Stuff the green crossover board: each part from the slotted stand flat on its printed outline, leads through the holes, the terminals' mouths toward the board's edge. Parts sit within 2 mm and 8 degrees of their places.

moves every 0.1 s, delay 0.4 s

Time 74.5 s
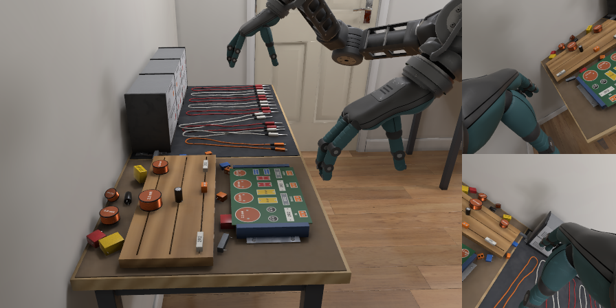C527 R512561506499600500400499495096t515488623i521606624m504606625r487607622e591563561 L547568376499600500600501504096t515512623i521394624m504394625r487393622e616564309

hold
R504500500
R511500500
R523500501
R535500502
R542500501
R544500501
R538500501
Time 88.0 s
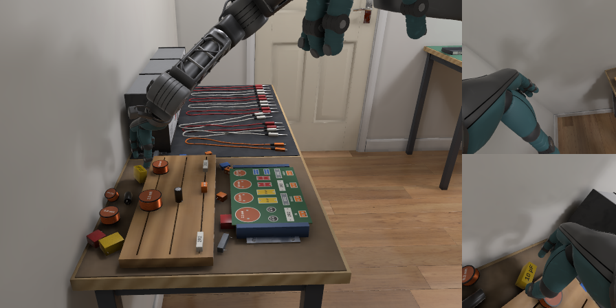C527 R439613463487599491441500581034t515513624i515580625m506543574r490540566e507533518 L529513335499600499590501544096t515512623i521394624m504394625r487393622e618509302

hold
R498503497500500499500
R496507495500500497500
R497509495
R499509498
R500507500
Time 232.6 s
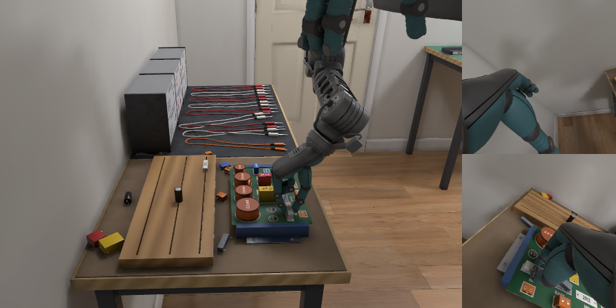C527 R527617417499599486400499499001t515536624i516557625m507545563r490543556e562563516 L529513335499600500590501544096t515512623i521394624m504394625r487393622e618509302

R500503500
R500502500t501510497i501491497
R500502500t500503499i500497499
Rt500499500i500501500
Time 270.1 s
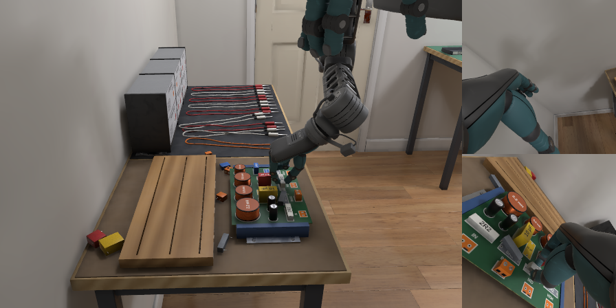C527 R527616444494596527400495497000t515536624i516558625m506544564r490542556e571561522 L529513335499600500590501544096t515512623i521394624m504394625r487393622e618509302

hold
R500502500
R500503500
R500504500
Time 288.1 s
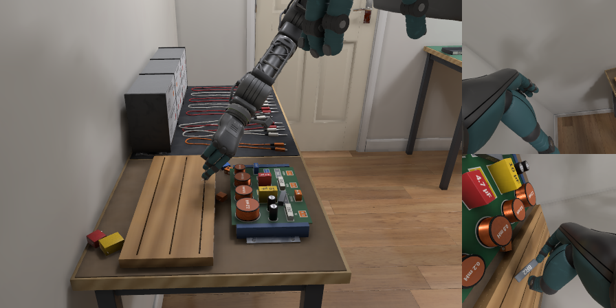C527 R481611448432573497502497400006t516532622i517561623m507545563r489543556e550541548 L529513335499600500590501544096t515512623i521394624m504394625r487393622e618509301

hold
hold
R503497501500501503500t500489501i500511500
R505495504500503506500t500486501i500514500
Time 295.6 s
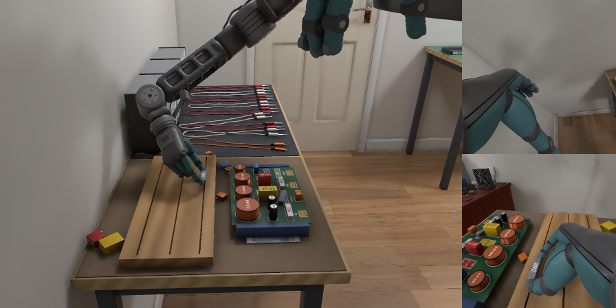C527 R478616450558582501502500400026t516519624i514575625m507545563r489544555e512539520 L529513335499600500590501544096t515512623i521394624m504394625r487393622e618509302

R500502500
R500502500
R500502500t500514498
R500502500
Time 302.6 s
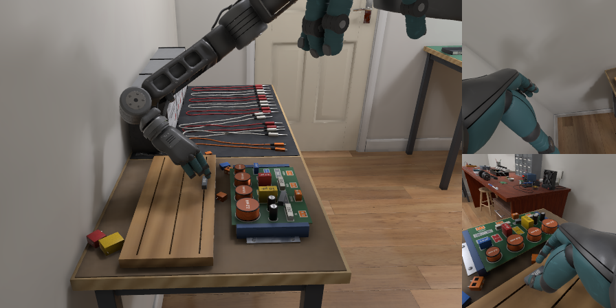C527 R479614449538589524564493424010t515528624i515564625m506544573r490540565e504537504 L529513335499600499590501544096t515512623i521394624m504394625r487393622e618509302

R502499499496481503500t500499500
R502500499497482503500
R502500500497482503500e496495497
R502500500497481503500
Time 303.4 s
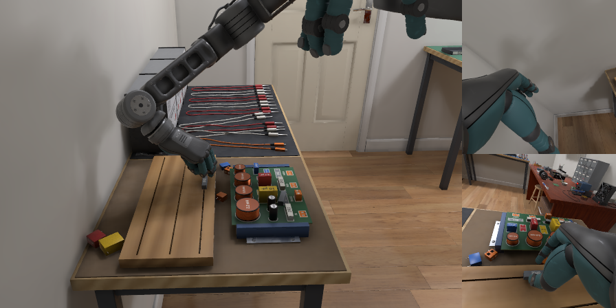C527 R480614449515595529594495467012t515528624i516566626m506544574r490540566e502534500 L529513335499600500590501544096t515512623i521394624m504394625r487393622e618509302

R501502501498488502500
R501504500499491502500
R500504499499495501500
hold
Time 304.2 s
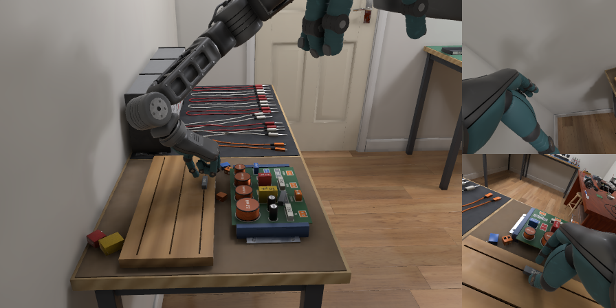C527 R480615449498597525600501504012t515528624i516566626m506544574r490540566e501534499 L529513335499600499590501544096t515512623i521394624m504394625r487393622e618509302

R500509498
R500510498
R500508499
R500505500
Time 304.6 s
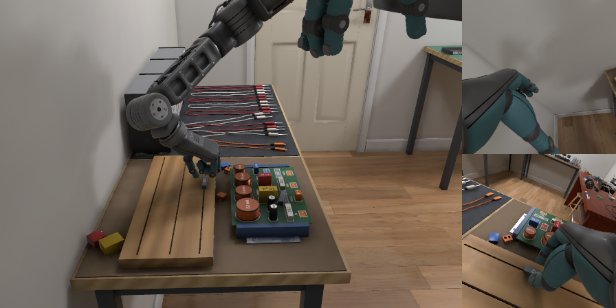C527 R480615449499597525600500503012t515528624i516566626m506544574r490540566e501534499 L529513335499600500590501544096t515512623i521394624m504394625r487393622e618509301

hold
hold
Rt500505500i500494500
hold
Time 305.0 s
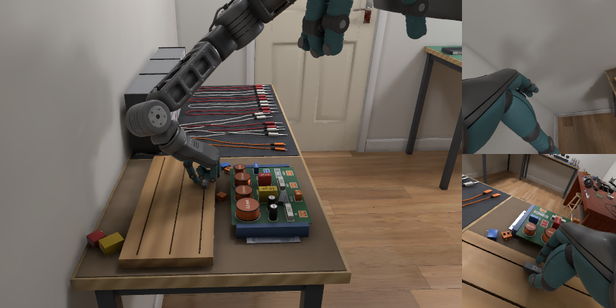C527 R480619448500597525600500503012t515528624i516566626m506544574r490540566e502535497 L529513335499600500590501544096t515512623i521394624m504394625r487393622e618509302

Rt500505500i500493500
Rt500505500i501495500
Rt500501499i501497499
Rt500506498i501492497m500500499r500500499
R500499500t501511496i502487495m500500497r500500497
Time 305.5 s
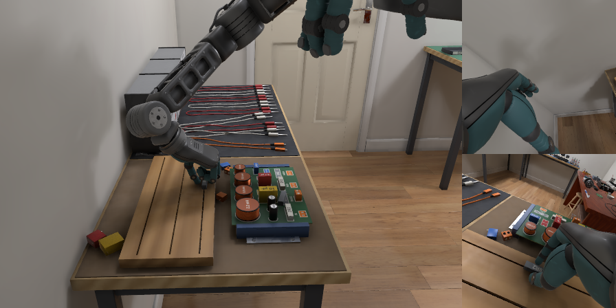C527 R480619448499597525600500503005t515532624i516561626m506544574r490540566e502535497 L529513335499600500590501544096t515512623i521394624m504394625r487393622e618509302

R500495500t501515495i502486495
R500490500m500500497r500500497
R500489500m500500497r500500497
R500490500m500500497r500500497
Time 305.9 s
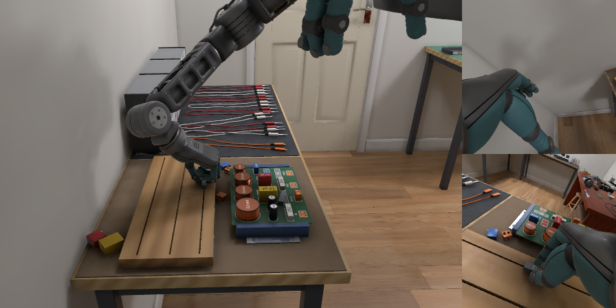C527 R480619448499597525600500503002t515534624i516557625m506544574r490541566e502535497 L529513335499600500590501544096t515512623i521394624m504394625r487393622e618509302

R500494500t502513496m500500497r500500497
hold
Rm500500497r500501497
hold
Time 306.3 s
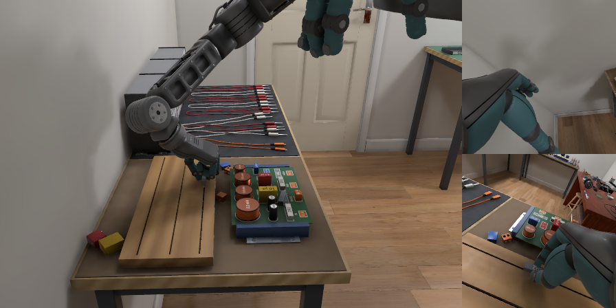C527 R480615448499597525600500503000t515535624i516557625m506544570r490541562e501534499 L529513335499600500590501544096t515512623i521394624m504394625r487393622e618509302

hold
R506490501500501500500m500500497r500501498
R514482503
R530484508500501499500
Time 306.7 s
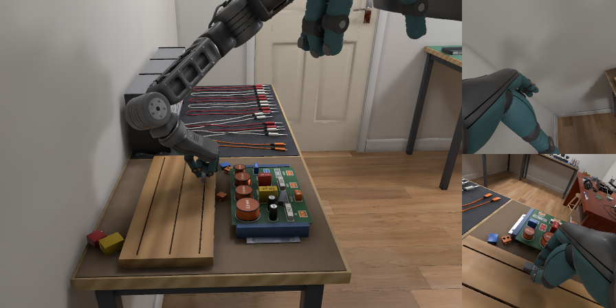C527 R480614448499597525600500503001t515535624i516557625m506544567r490541558e501534499 L529513335499600500590501544096t515512623i521394624m504394625r487393622e618509302

R545492511500501499500e508499534
R556498513
R558499514500502499500
R559500515
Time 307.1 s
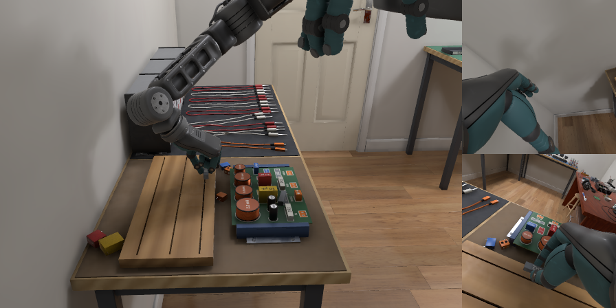C527 R484610449499597524600500502001t515535624i516557625m506544564r490542556e502533506 L529513335499600500590501544096t515512623i521394624m504394625r487393622e618509302

R558501514500502499500
R553504513
R544508511500501499500
R528513507500501499500
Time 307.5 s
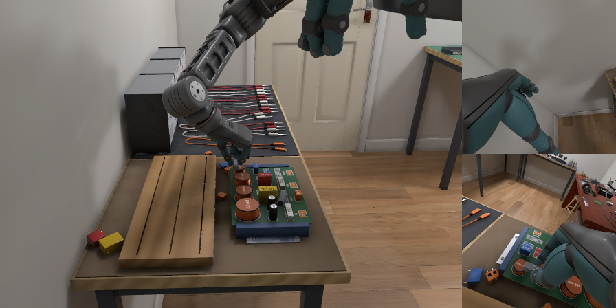C527 R506609455500597524600500500001t515535624i516557625m506544563r490542556e507534520 L529513335499600500590501544096t515512623i521394624m504394625r487393622e618509301

R513515503
R502512500
R500507500
hold
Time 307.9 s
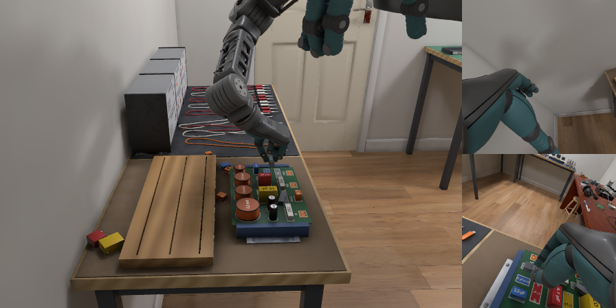C527 R526611460501597524600499499001t515535624i516557625m506544563r490542556e512535527 L529513335499600500590501544096t515512623i521394624m504394625r487393622e618509301

hold
Rt503514496m500501499r500501500
hold
hold
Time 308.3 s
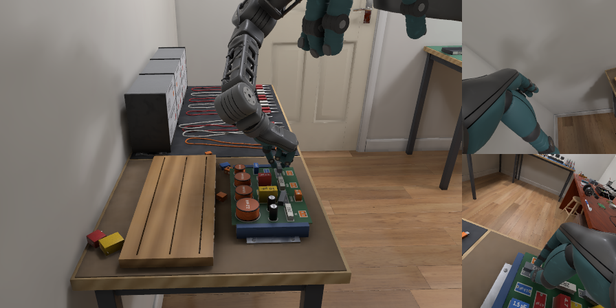C527 R527615460502597524600499498001t515535624i516557625m506544563r490542556e513536526 L529513335499600499590501544096t515512623i521394624m504394625r487393622e618509302

R499500500
R499501499500500501500
R499502499
hold
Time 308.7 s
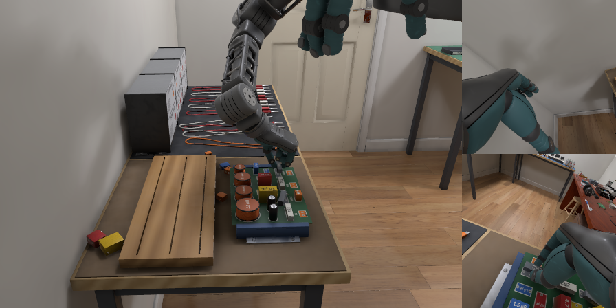C527 R527615460502597524600499498001t516535624i516557625m506545563r490543556e513536526 L529513335499600500590501544096t515512623i521394624m504394625r487393622e618509301

R500502500
R500502501
R500502501
R500502500
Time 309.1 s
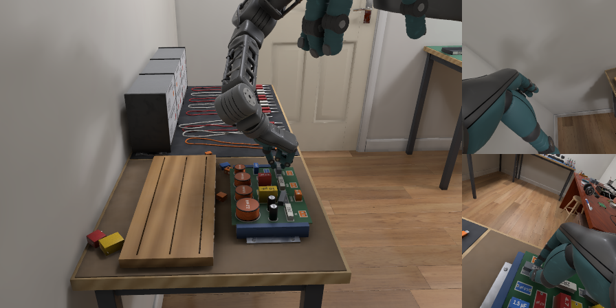C527 R527615460501597524600499498001t516535624i516557625m506545563r490543556e513536526 L529513335499600500590501544096t515512623i521394624m504394625r487393622e618509302

R500502500
R500502500
hold
hold
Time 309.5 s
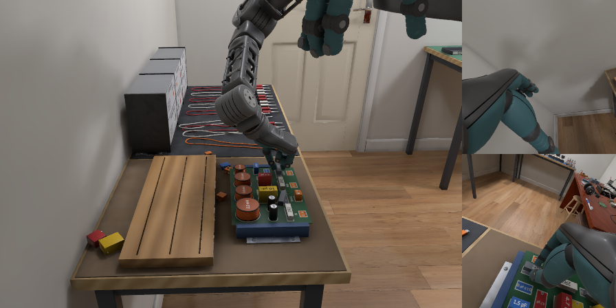C527 R527616460501597524600499498001t516535624i516557625m506545563r490543556e513537526 L529513335499600500590501544096t515512623i521394624m504394625r487393622e618509301

R500499500
R500497500
R500496500
R499496500
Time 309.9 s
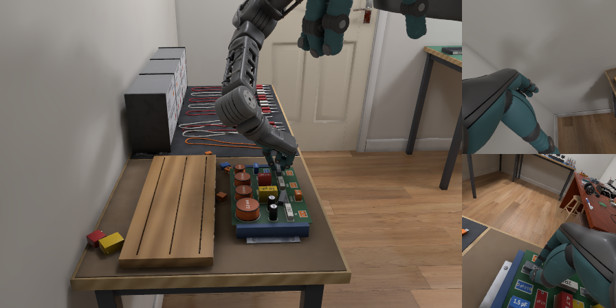C527 R527617460501597524600499498001t516535624i516557625m506545563r490543556e513537526 L529513335499600499590501544096t515512623i521394624m504394625r487393622e618509301

hold
R500499500
hold
hold
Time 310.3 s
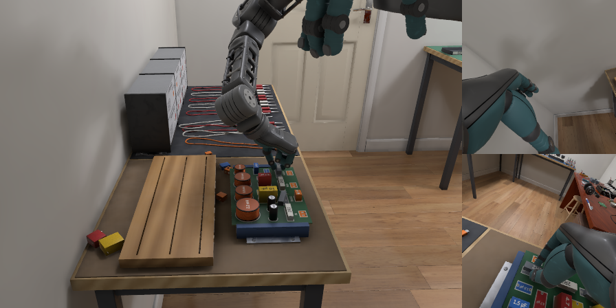C527 R527616460501597524600499498001t516535624i516557625m506545563r490543556e513536526 L529513335499600500590501544096t515512623i521394624m504394625r487393622e618509301

hold
R500500500499499500500
R500501500499498500500
R500501500499497500500
R501501500499497500500
hold
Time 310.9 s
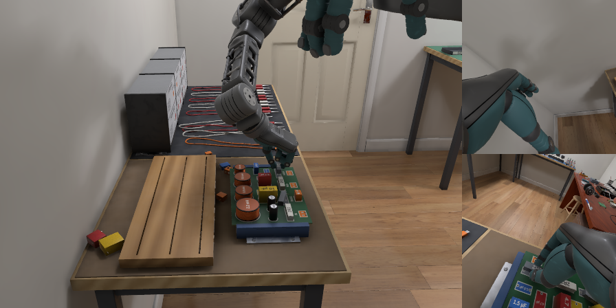C527 R527615460501597524600499498001t516535624i516557625m506545563r490543556e513536526 L529513335499600500590501544096t515512623i521394624m504394625r487393622e618509301

R500501501
R500502500
R500502500
R500502500
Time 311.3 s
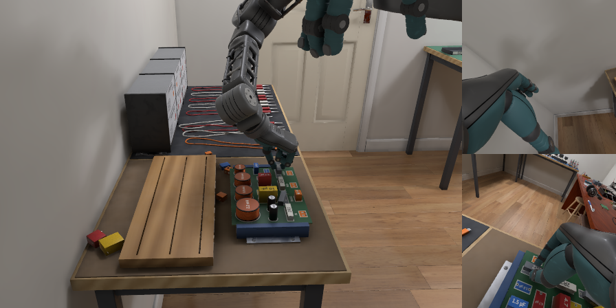C527 R527615460500597523600500502001t516535624i516557625m506545563r490543556e513536526 L529513335499600499590501544096t515512623i521394624m504394625r488393622e618509301

R500502500
R500502500
R500502500
hold
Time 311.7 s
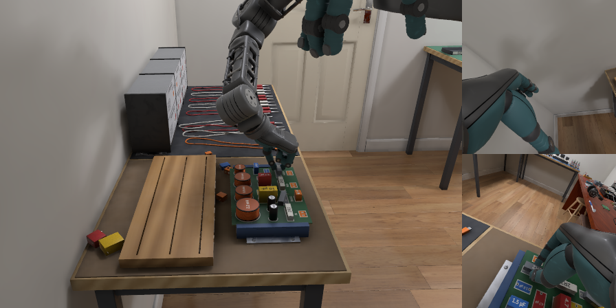C527 R527616460500597523600499502001t516535624i516557625m506545563r490543556e513536526 L529513335499600500590501544096t515512623i521394624m504394625r487393622e618509301

hold
hold
R500501500
R500503500
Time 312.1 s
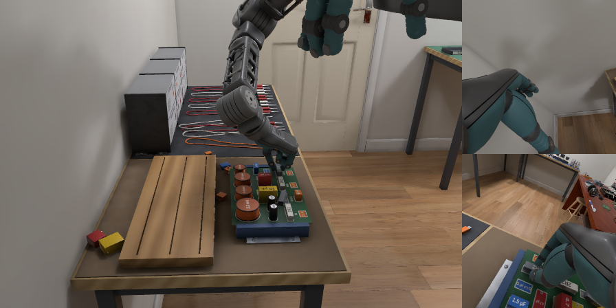C527 R527617460500597523600500502001t516535624i516557625m506545563r490543556e513537526 L529513335499600500590501544096t515512623i521394624m504394625r487393622e618509301

R500504500
Rt501510497i502490497
R500501500t500503499i500497499
Rt500499500i500501500
Rt500497500i499503500
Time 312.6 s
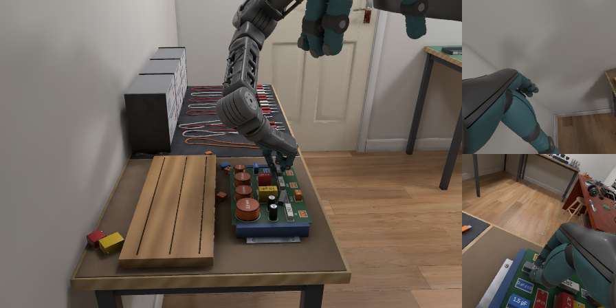C527 R527618460500597523600499502001t516535624i516557625m506545563r490543556e514537525 L529513335499600500590501544096t515512623i521394624m504394625r487393622e618509301

Rt500495500i499505500
Rt500494500i499507499m500499505r500498504
Rt499493500i499507499m500499504r500499505
Ri500504500m500499508r500499505
Rt499495501i500500501m500500504r500499505
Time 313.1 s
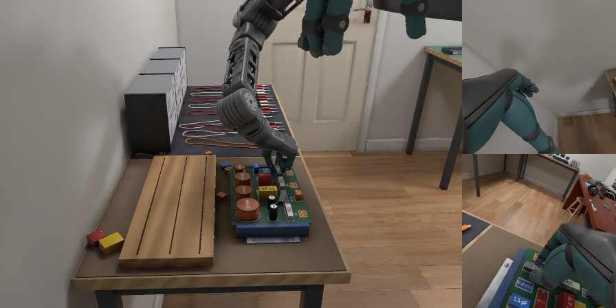C527 R527618460500597523600500502004t516533624i516559626m506545563r490543556e514537525 L529513335499600500590501544096t515512623i521394624m504394625r487393622e618509301

Rm500501504r500499505
Rt499497501m500500502r500499504
Rt499502500i500496499m500500504
Rt500509498i501492497m500499501r500500499
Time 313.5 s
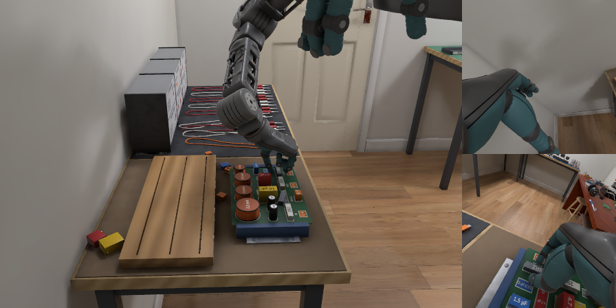C527 R527618460500597523600500502012t516528624i515567625m507544569r490542561e514537525 L529513335499600500590501544096t515512623i521394624m504394625r487393622e618509301

R500501500t500501500i500501500m500500502r500500501
R501496500t499495501i499507501
R501486500
R498478500500504500500t500495500
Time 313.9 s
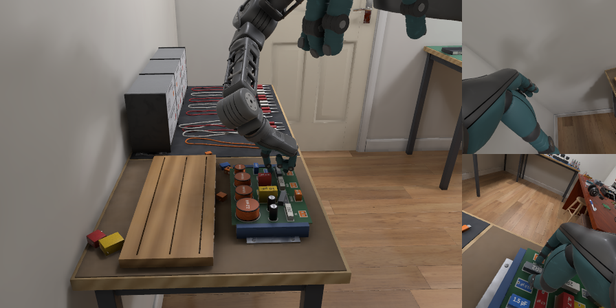C527 R527618460500597523600500502011t515528624i515563625m507544573r490541566e514537525 L529513335499600500590501544096t515512623i521394624m504394625r487393622e618509301

R494477502500509500500
R491483503500515500500
R490492504500518501500
R490498504499520501500
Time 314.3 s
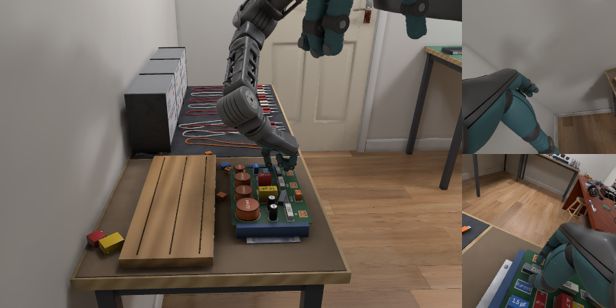C527 R527615460500597523600500502016t515525625i515568626m507544574r490541566e513535527 L529513335499600500590501544096t515512623i521394624m504394625r487393622e618509302

R490500504499521501500
R489500505499521501500
R489500504500521501500
R489501504500521502500
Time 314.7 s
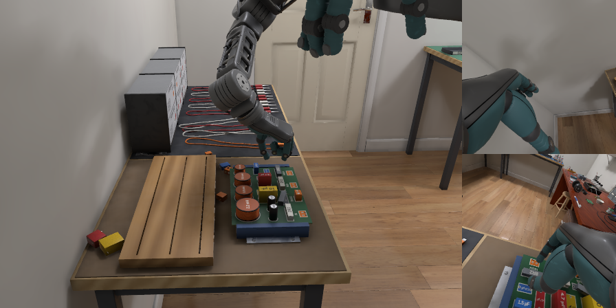C527 R524609461504597522598500481017t515525624i515568626m507544574r490541566e514531534 L529513335499600500590501544096t515512623i521394624m504394625r488393622e618509301

R489501504500521502500e504485515
R489500505499521501500
R489500505499521501500
R489500505500521501500
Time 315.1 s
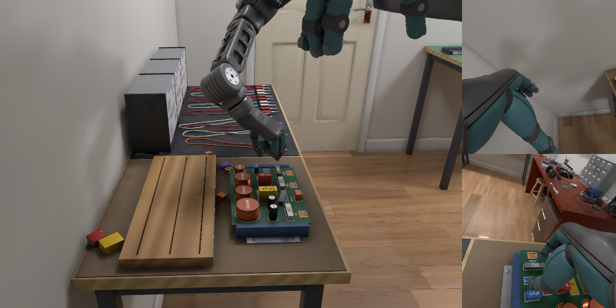C527 R519609463509598519588501453017t515525624i515568626m507544574r490541566e517527540 L529513335499600500590501544096t515512623i521394624m504394625r487393622e618509301

R490500505500520501500
R489500504500520501500
R489501505500521502500
R489501505500521502500
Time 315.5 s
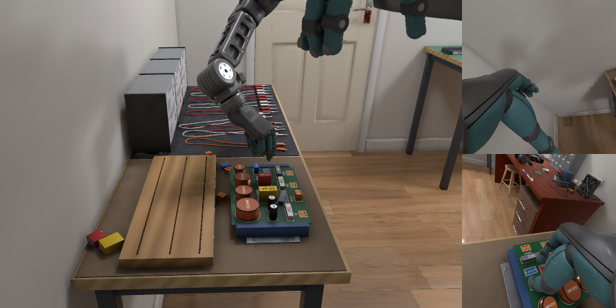C527 R515609464512598516571502429017t515525624i515568626m507544574r490541566e519521546 L529513335499600500590501544096t515512623i521394624m504394625r487393622e618509302

R490500505500521502500
R490500504500520501500
R490500504501520501500
R489500504501521501500
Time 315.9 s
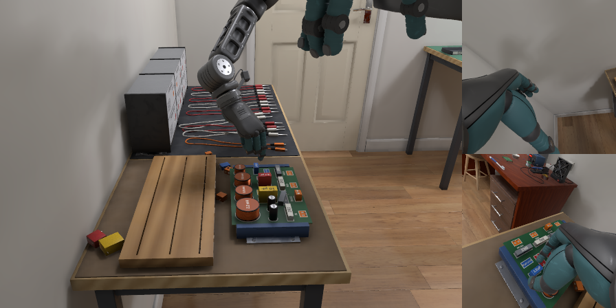C527 R511609466515598512547503412017t515525624i515568626m507544574r490541566e521516551 L529513335499600500590501544096t515512623i521394624m504394625r487393622e618509302

R489500505501521501500
R489500505500521501500
R490500504501520501500
R490500504501520501500
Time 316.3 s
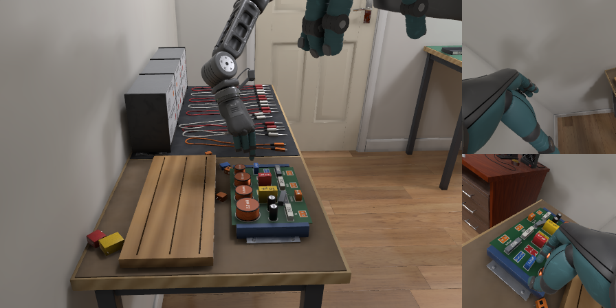C527 R507609468516598508521505402017t515525624i515568626m507544574r490541566e523511555 L529513335499600500590501544096t515512623i521394624m504394625r487393622e618509302

R490500504501521501500
R489500505501521501500
R490501505501521501500
R490500504501521501500
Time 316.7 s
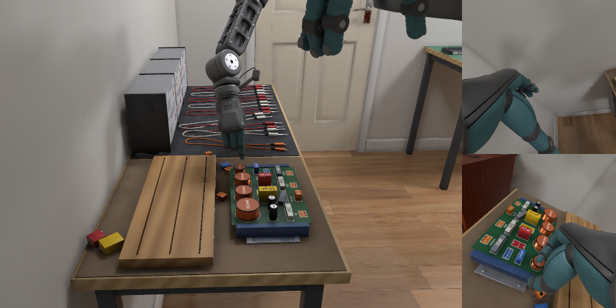C527 R502609469517598504492506401017t515525624i515568626m507544574r490541566e524507557 L529513335499600500590501544096t515512623i521394624m504394625r487393622e618509302

R490500504501521501500
R491507504501518501500
R494520503501514501500
R497527501501509500500
